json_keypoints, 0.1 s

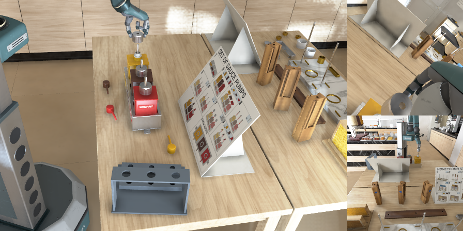R 353 -441 1052, 6 3 -100, 45 -90 0, 24, tips 15 20 124, 15 73 125, 6 45 63. Base. Camera -873 -885 1723, 75 16 -64, 27 -96 7
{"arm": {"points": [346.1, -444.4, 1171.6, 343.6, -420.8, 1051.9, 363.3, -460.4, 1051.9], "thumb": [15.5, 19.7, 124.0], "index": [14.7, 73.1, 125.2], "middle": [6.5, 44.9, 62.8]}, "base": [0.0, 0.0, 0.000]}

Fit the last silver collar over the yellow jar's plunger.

{"arm": {"points": [344.6, -444.9, 1169.8, 345.1, -428.0, 1050.1, 358.1, -454.1, 1050.0], "thumb": [16.2, 32.4, 121.5], "index": [16.7, 59.1, 122.2], "middle": [6.5, 44.9, 62.7]}}
